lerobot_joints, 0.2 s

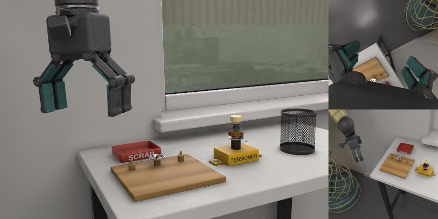R joints 152 3 -41 124 27 -36 -60, 497 -536 1131, 1 0 -100, 0 100 0, 112. Torso joints 736. Base. Camera 80 -852 1222, 90 39 -18, 39 -92 -4
{"j1.pos": 152.5, "j2.pos": 3.4, "j3.pos": -40.7, "j4.pos": 123.5, "j5.pos": 26.7, "j6.pos": -36.0, "j7.pos": -60.4, "grip.pos": 100, "t1.pos": 735.8, "forward.pos": 0.0, "left.pos": 0.0, "turn_left.pos": 0.0}

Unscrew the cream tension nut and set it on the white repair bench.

{"j1.pos": 152.6, "j2.pos": 3.3, "j3.pos": -40.8, "j4.pos": 123.7, "j5.pos": 26.6, "j6.pos": -36.0, "j7.pos": -60.5, "grip.pos": 100, "t1.pos": 735.7, "forward.pos": 41.4, "left.pos": 0.0, "turn_left.pos": 0.1}
